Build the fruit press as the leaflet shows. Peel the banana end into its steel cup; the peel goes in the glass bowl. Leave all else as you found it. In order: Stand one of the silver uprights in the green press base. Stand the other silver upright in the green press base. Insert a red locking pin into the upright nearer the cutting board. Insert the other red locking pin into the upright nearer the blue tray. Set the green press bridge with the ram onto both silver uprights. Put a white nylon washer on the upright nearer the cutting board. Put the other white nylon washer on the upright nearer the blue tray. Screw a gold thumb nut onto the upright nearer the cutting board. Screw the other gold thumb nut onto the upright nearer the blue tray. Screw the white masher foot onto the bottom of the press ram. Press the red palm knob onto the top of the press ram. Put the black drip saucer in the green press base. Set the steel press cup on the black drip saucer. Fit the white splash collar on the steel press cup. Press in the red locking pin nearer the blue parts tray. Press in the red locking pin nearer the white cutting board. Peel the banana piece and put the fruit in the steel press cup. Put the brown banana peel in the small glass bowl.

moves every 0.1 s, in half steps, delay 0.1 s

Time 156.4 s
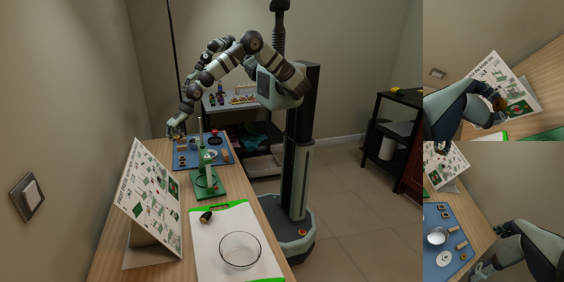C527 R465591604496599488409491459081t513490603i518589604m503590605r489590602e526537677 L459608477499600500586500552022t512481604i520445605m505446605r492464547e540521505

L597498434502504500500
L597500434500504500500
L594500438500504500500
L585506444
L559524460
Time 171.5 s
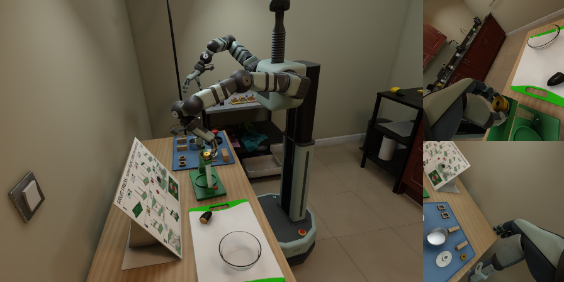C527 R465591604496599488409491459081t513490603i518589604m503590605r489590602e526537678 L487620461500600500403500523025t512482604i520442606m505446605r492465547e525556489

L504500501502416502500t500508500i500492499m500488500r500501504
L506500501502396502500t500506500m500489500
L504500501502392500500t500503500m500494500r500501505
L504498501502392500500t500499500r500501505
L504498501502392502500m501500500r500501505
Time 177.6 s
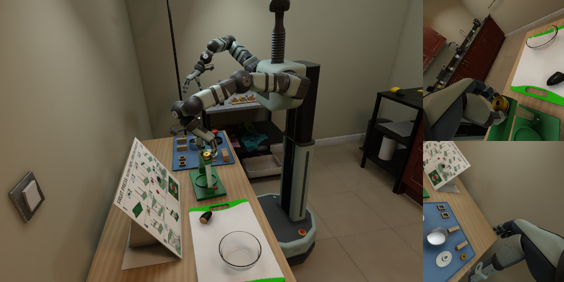C527 R465591604496599488409491459081t513490603i518589604m503590605r489590602e526537678 L487620461501600500404501527024t512481605i520442606m505446605r492464547e524557490

L506498499500492502500t500501500i500499500m500498500
L507498497500482500500t500503500i500497500m500496500
L506500499502448500500t501506500i500494500m500492500r500501502
L506500501502414502500t501507499i500493499m500491500r500501504
L506500501502396502500t501504500r500501504
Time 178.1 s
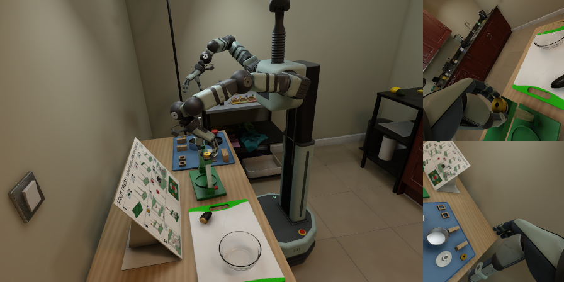C527 R465591604496599488409491459081t513490603i518589604m503590605r489590602e526537677 L487620460500600500400500501034t512485605i520437606m505439605r492465548e527557486

L504498501502394502500t501501500i500498500r500501505
L504498501502392500500r500501504
L504498501500394500500t500499500r500501504
L504500501500392500500
L504498503500392502500
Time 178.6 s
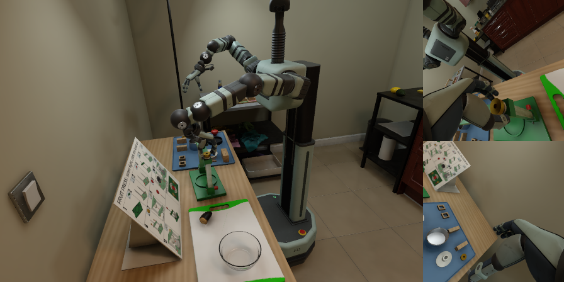C527 R465591604496599488409492459081t513490603i518589604m503590605r489590602e526537678 L487620460500600500442500419040t513487605i520434606m505434605r492466555e536554474

L504498501502394502500
L504498501502394500500
L504498501502394500500
L502498502500394502500
L500498500500394502500
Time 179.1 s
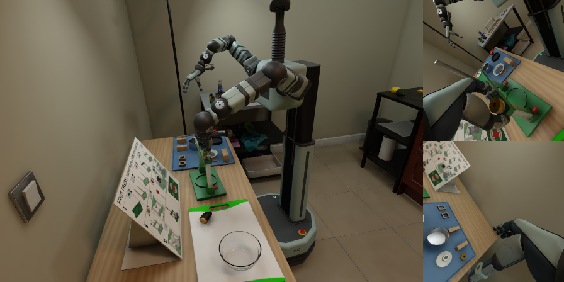C527 R465591604496599488409492459081t513490603i518589604m503590605r489590602e526537677 L487620460500600500534500406040t513487605i520434606m505434605r492467556e558544462

L500498500500394500500e587498463
L500498500502392500500
L502500500500392502500
L502500500500392502500
L500498500500392500500
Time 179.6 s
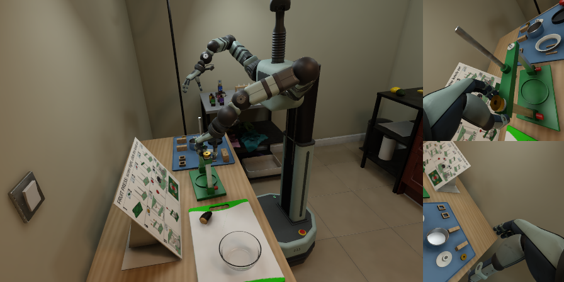C527 R465591604496599488409492459081t513490603i518589604m503590605r489590602e526537677 L487620460500600500596500474040t512487605i520434606m505434605r492467556e576543456

L500498500502392500500
L500498502500400502500
L500500502500436502500
L500498502500474502500
L504500499500494500500
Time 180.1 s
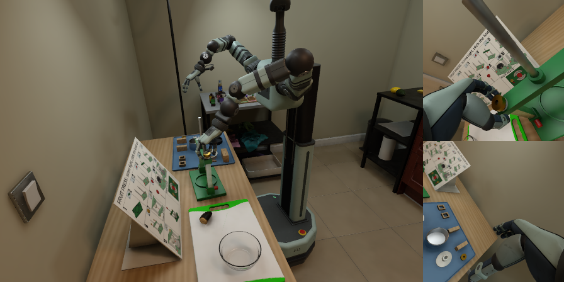C527 R465591604496599488409492459081t513490603i518589604m503590605r489590602e526537677 L487620460500600499588501548040t512487605i520434606m505434605r492467556e569536461

L504498499
hold
Lt500498500i500503500m500501501
L498498502502502498500t500495500i500506500m500504501
Lt500495500m500505500
